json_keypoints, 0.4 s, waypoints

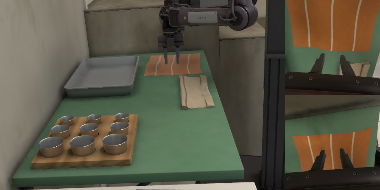R 394 -222 68, 0 0 -100, -98 -19 0, 37. L 336 73 67, 0 0 -100, -98 -19 0, 40. Base. Camera -81 1691 556, 31 -88 -36, -95 -30 -8
{"right": {"points": [394.6, -222.3, 187.7, 422.3, -216.4, 67.7, 366.4, -227.4, 67.7]}, "left": {"points": [336.8, 72.9, 187.1, 307.1, 67.1, 67.2, 365.9, 78.4, 67.0]}, "base": [0.0, 0.0, 0.000]}

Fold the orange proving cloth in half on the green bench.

{"right": {"points": [399.6, -236.7, 153.0, 427.6, -231.1, 33.0, 371.8, -242.1, 32.9]}, "left": {"points": [341.3, 59.0, 153.1, 313.2, 53.1, 33.2, 369.0, 63.9, 33.0]}, "base": [-0.2, 0.1, 0.000]}
